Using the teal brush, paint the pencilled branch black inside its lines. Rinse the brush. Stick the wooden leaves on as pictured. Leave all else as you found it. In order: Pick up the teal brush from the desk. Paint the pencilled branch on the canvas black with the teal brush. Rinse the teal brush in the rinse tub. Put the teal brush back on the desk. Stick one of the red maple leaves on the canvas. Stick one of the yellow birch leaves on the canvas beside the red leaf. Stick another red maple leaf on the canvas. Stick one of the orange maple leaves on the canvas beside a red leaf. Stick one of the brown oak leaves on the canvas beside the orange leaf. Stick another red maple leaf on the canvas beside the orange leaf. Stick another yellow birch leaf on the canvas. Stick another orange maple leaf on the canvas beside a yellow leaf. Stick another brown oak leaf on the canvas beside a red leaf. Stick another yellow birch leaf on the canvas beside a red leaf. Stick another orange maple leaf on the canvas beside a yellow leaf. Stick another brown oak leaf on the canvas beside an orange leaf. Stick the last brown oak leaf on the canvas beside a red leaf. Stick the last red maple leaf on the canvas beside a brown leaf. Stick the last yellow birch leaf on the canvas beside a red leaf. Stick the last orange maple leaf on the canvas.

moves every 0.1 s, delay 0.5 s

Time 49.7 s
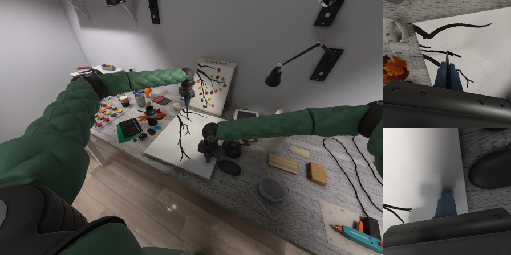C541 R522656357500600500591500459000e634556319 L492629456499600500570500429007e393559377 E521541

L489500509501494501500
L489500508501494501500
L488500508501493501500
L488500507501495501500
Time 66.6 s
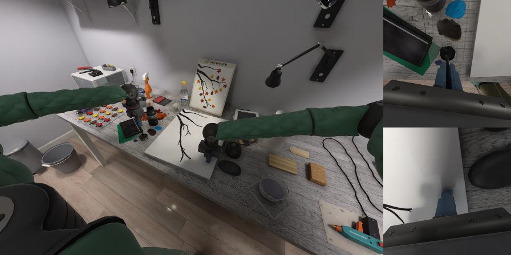C541 R522657357500600500591500459000e635557320 L421633407500600500577500436007e329557322 E521541

L553499501500504500500e531500540
L552498501500504500500
L553498501500504499500
L552499501500504500500
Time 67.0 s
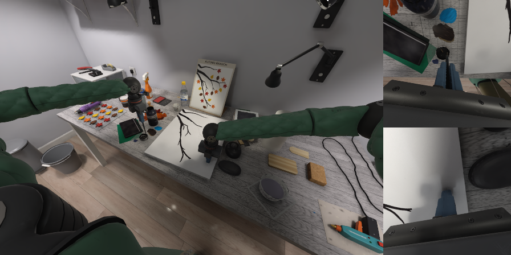C541 R523657357500600500591500459000e635557320 L428624407499600500575500434007e332555327 E521541

L552498501500504500500
L554498502500504500500e541500536
L554499501500504500500
L553498501501504500500
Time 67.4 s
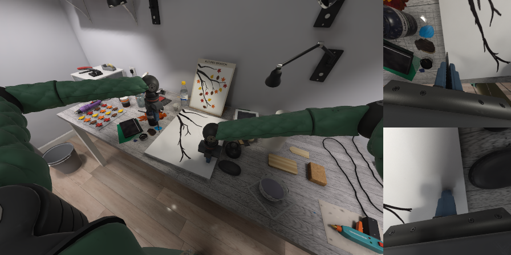C541 R522657357500600500591500459000e635557320 L451623408499600500572501430007e344555343 E521541

L552499501501504499500
L551498501500504499500e545503527
L552498502500504500500e549500527
L548499501501504500500
